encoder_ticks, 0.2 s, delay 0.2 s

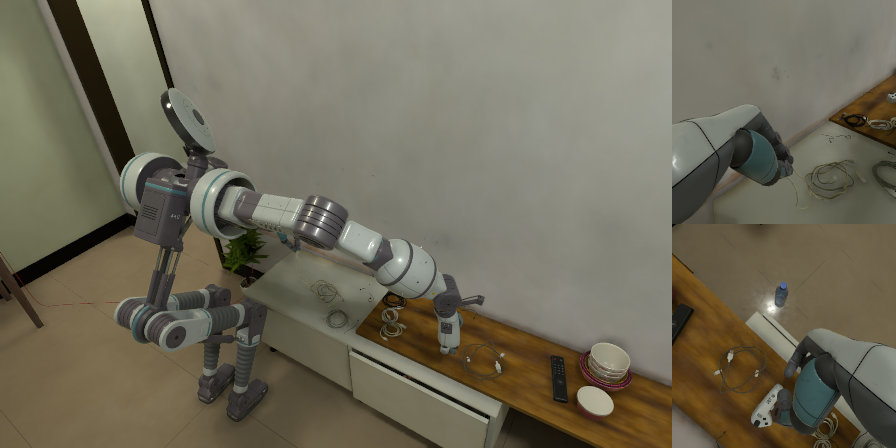R joints 79 115 -96 81 135 -39 117, 268 -956 646, 71 5 -70, -69 -11 -71, 11, tips 24 36 134, 26 81 135, 9 54 93. L joints 107 21 -111 138 6 -78 110, 423 -185 648, 0 -37 -93, -90 40 -16, 0, tips 22 -48 153, 30 -62 155, 6 -57 153. Torso joints 244. Camera -727 -1204 1769, 68 47 -56, 52 -85 -9
2950,3354,953,2974,3585,1602,3379,11,24,36,134,26,81,135,9,54,93,3261,2289,790,3614,2121,1165,3297,0,22,-48,153,30,-62,155,6,-57,153,244

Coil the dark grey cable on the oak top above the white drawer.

2949,3355,954,2975,3584,1602,3380,11,24,36,134,26,81,135,9,54,93,3223,2309,751,3518,2053,1265,3303,0,23,-62,149,29,-53,151,6,-56,153,243
